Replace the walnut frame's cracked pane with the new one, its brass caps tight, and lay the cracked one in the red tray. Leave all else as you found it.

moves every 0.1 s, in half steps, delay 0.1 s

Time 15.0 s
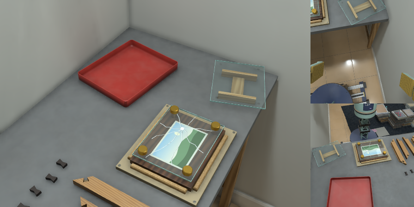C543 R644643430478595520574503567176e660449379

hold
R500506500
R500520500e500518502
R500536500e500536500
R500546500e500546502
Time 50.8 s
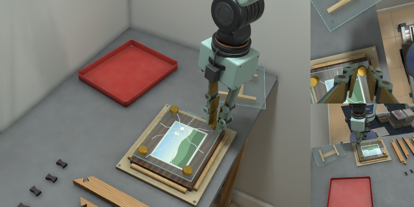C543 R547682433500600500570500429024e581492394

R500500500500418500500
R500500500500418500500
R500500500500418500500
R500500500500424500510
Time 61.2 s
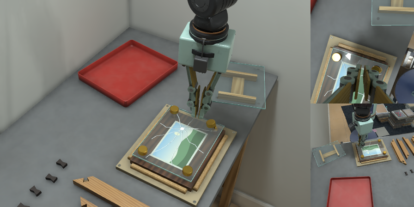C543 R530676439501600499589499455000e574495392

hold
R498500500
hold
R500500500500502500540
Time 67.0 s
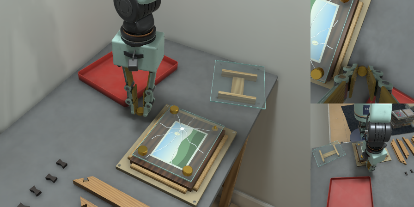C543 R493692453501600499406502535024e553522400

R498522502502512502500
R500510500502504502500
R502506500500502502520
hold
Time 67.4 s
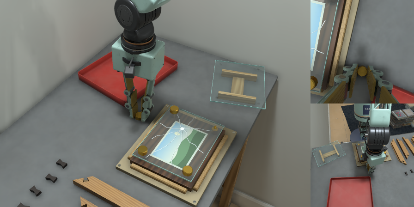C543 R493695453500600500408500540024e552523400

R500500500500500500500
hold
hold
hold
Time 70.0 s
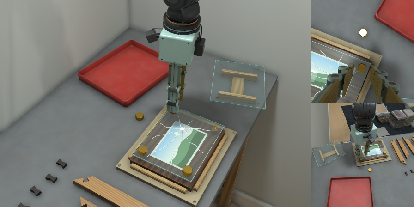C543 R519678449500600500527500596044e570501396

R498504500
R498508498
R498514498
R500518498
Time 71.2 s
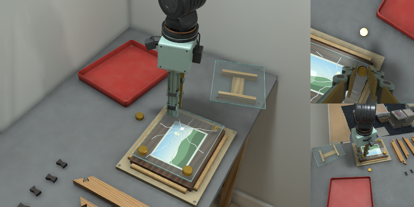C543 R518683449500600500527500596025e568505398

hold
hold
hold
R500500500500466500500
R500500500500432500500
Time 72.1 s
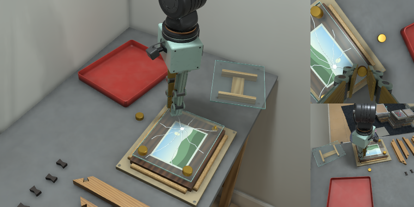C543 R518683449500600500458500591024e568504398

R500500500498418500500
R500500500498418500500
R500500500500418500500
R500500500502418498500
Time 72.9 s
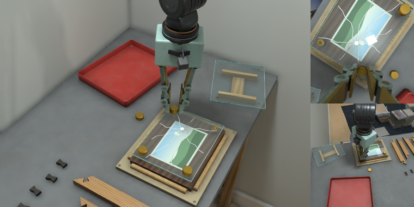C543 R518683449500600500400500498024e568504398

R500500500500418500500
R500500500500418500500
R500500500500418500500
R500500500500418500500
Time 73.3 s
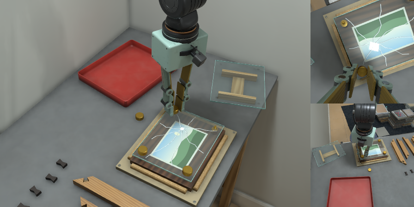C543 R518683449500600500424500435024e568504398

R500500500500418500500
R500500500500418500500
R500500500500418500500
R500500500500418500500
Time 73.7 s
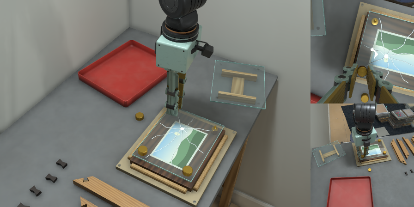C543 R518683449500600500476500403024e568504398

R498500500500418500500
R498500500500418500500
R500500500500418500500
R500500500500418500500
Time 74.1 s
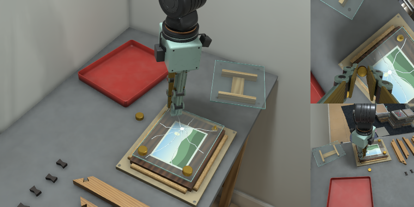C543 R518683449500600500537500407024e568504398

R500500500500418500500
R500500500500418500500
R500500500500418500500
R500500500500418500500
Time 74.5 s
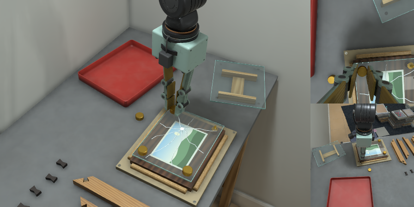C543 R518683449500600500584500445024e568504398

R500500500500418500500
R500500500500418500500
R500500500500418500500
R500500500500424500510
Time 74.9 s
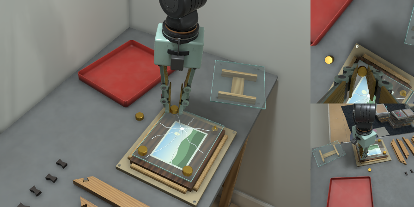C543 R518683449500600500600500504024e568504398

R500500500500452500500
hold
hold
hold
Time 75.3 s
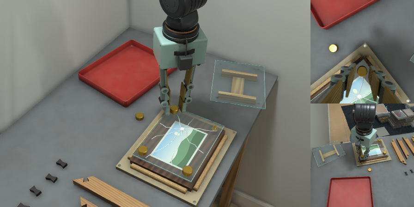C543 R518683449500600500597500525034e568504398

hold
R500500500500534500500
R500500500500568500500
R500500500500584500500
R500500500500584500500
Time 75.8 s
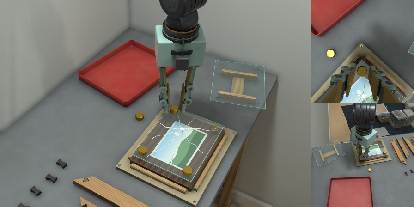C543 R518683449500600500600500493034e568504398

R500500500500582500500
R500500500500582500500
R500500500500582500500
R498500500500582500500
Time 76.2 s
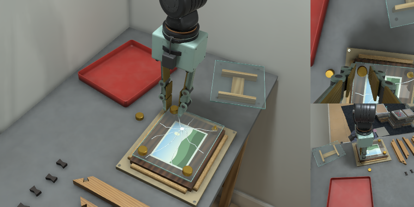C543 R518683449500600500577500436034e568504398

R498500500500582500500
R500500500500582500500
R502500500500580500500
R500500500500582500500
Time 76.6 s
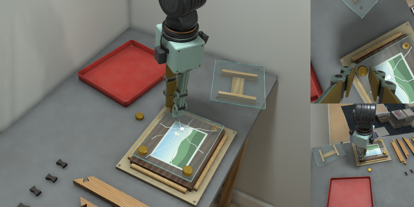C543 R518683449500600500526500403034e568504398

R500500500500582500500
R500500500500582500500
R500500500500582500500
R500500500500582500500
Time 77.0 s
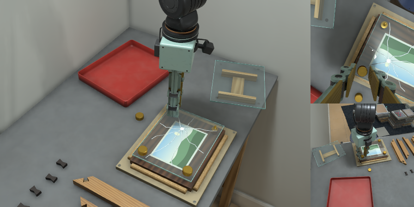C543 R518683449500600500465500406034e568504398

R500500500500580500500
R500500500500580500500
R500500500500582500500
R500500500500582500500
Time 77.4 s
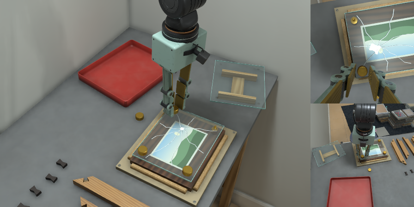C543 R518683449500600500418500443034e568504398

R500500500500582500500
R500500500500582500500
R500500498500582500500
R500500498500582500500
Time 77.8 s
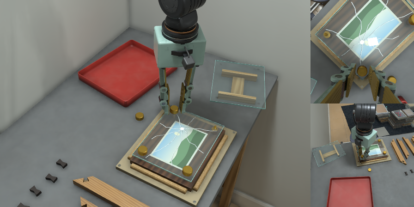C543 R518683449500600500400500501034e568504398

R500500500500582500500
R500500500500582500500
R500500500500582500500
R500500500500582500500
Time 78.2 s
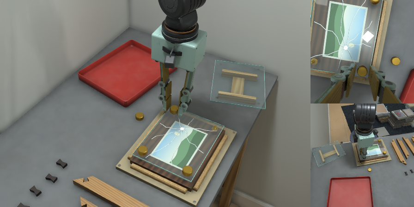C543 R518683449500600500419500559034e568504398

R500500500500582500500
R500500500500582500500
R500500500500580500500
R500500500500580500500
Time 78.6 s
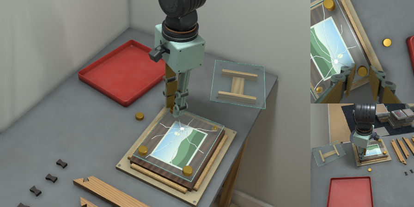C543 R518683449500600500468500595034e568505398

R500500500500582500500
R500500500502576500466
R500500500502548500500
hold
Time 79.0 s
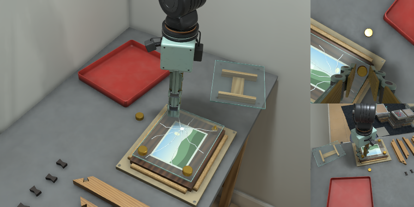C543 R518683449500600500524500597034e568504398

hold
hold
hold
hold
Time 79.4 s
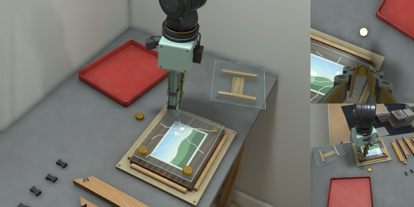C543 R518683449500600500527500596024e568504397

hold
R500500500500466500500
R500500500500432500500
R500500500498418500500
R500500500498418500500
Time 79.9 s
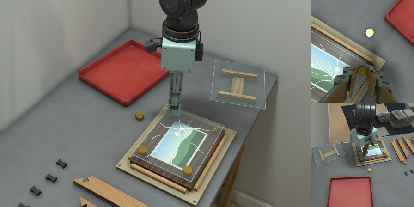C543 R518683449500600500503500600024e568504397

R500500500500418500500
R500500500500418500500
R500500500500418500500
R500500500500418500500
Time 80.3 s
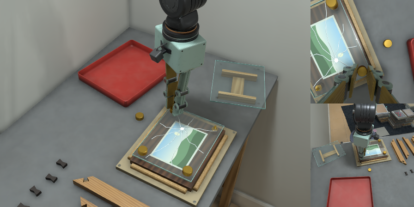C543 R518683449500600500438500578024e568504398

R500500500500418500500
R500500500500418500500
R500500500500418500500
R500500500500418500500
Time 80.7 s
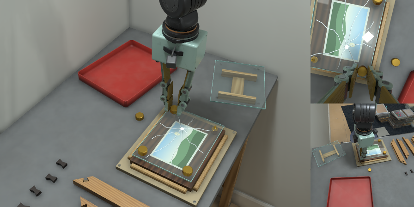C543 R518683449500600500404500528024e568504398

R500500500500420500500
R500500500500418500500
R500500500500418500500
R500500500500418500500
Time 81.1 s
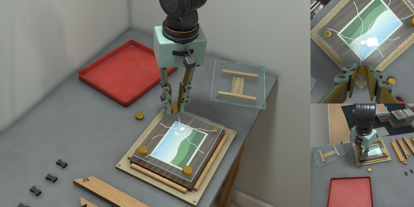C543 R518683449500600500405500468024e568504398

R500500500500418500500
R500500500500418500500
R500500500500418500500
R500500500500418500500
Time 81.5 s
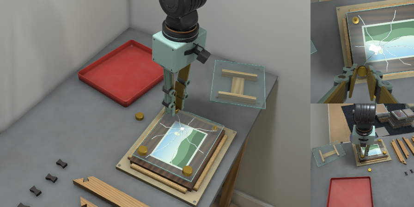C543 R518683449500600500442500419024e568504398

R500500500500418500500
R500500500500418500500
R500500500500418500500
R500500500500418500500
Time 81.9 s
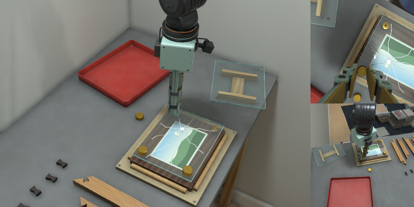C543 R518683449500600500499500400024e568504398

R500500500500418500500
R500500500500418500500
R500500500500418500500
R500500500500418500500
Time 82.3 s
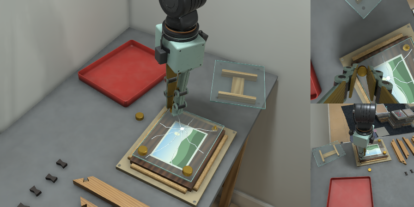C543 R518683449500600500551500414024e568504398

R500500500500420500500
R500500500500418500500
R500500500500418500500
R500500500500418500500
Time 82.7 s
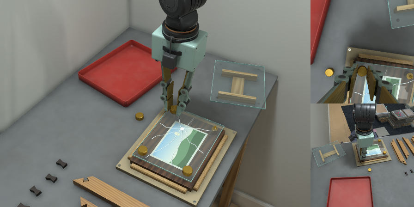C543 R518683449500600500591500459024e568504398

R500500500500418500500
R500500500500424500510
R500500500500452500500
hold
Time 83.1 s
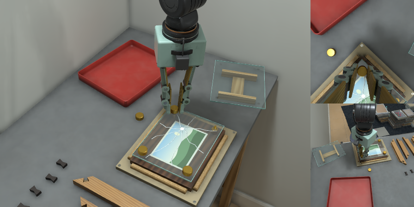C543 R518683449500600500598500522028e568504398

hold
hold
hold
R500500500500534500500
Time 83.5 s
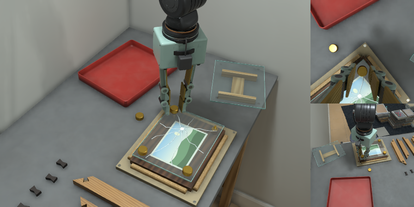C543 R518683449500600500597500525034e568504398

R500500500500568500500
R500500500500582500500
R500500500500582500500
R500500500500582500500
